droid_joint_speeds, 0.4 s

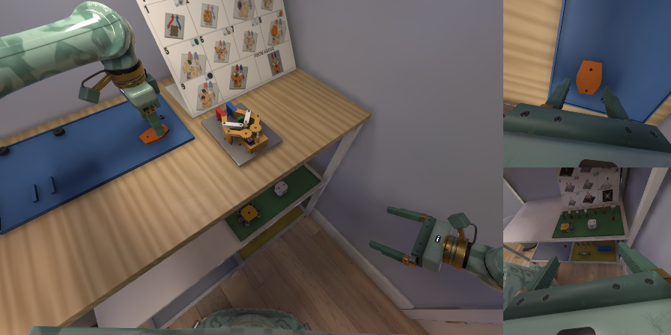R joints -28 57 8 107 134 -40 98, 381 -344 697, 55 65 -52, 77 -64 2, 110. L joints 101 43 -88 86 123 -109 31, 584 262 864, -1 1 -100, 73 69 0, 60. Torso joints 213. Base. Camera 194 2 1235, 57 1 -82, 2 -100 0

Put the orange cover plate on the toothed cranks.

[0.00, 0.00, 0.00, 0.00, 0.00, 0.00, 0.00, 0.00, -0.04, 0.05, 0.01, 0.03, -0.06, 0.08, 0.05, 0.46, 0.000, 0.000, 0.000, 0.000]
